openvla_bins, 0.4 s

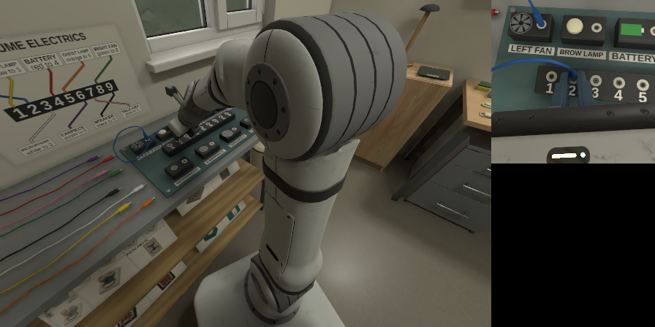R -240 -100 634, -55 30 78, 51 -62 60, 11. Base. Camera 1245, 0 -70 -71

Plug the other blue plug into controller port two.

128 134 135 125 131 125 0 128 128 128
